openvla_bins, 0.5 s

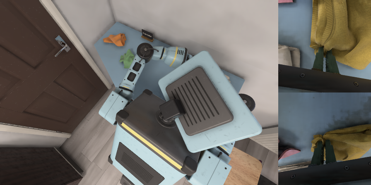R 289 -8 951, 36 -2 93, -80 -52 30, 6. L 359 -100 983, 11 37 92, -81 -51 30, 7. Base. Camera 1746, -10 -38 -92

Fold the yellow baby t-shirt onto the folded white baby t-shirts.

129 120 107 134 123 129 10 128 119 106 128 128 128 10 128 128 128
